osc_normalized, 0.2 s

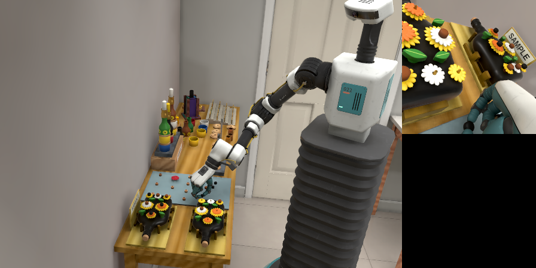R 338 -459 30, 0 0 -100, 93 -36 0, 3, tips 18 33 106, 18 59 108, 6 44 65, -10 40 58, -21 40 53. Base. Camera 1440 233 977, -75 -48 -45, -55 83 4

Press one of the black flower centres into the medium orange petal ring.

[0.059, 0.084, 0.179, 0.000, 0.000, 0.000, 1.00, 0.000, 0.000, -0.006, 0.000, 0.000, 0.000, 0.000, 0.000, 0.000, -0.006, 0.007, 0.002, -0.002, -0.001, 0.008, 0.000, 0.000, 0.000]
